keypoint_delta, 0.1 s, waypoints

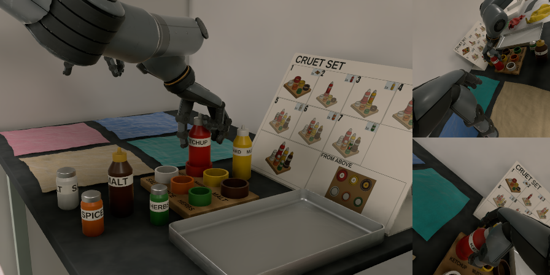R -8 291 990, 0 100 0, 85 0 52, 64, tips 17 6 124, 27 87 125, 6 87 125, -13 40 66. L -267 165 1119, 1 100 1, -100 1 6, 96, tips 17 13 122, 29 -106 123, 6 -107 125, -18 -107 121. Base. Camera 390, 0 28 96, 100 -1 0

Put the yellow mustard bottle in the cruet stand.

R500473499494500497501501503t500500500i500500500m500500500r500500500 L500499500 B501500500
